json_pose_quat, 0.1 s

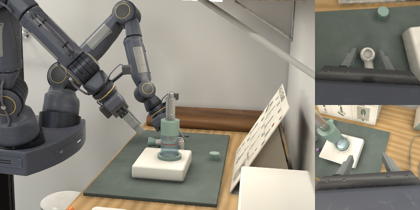R 494 -234 998, 60 29 -74, 43 -90 0, 74. L 531 158 847, 62 -8 -78, -12 -99 0, 57. Base. Camera 896 -1514 1343, -25 94 -21, 96 26 1
{"right": {"position": [0.494, -0.234, 0.998], "rotation": [0.080, -0.911, -0.204, -0.349], "gripper": 0.074}, "left": {"position": [0.531, 0.158, 0.847], "rotation": [0.021, 0.941, -0.058, 0.333], "gripper": 0.057}, "base": [0.000, 0.000, 0.000]}

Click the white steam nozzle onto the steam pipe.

{"left": {"position": [0.530, 0.157, 0.840], "rotation": [0.021, 0.941, -0.059, 0.333]}}
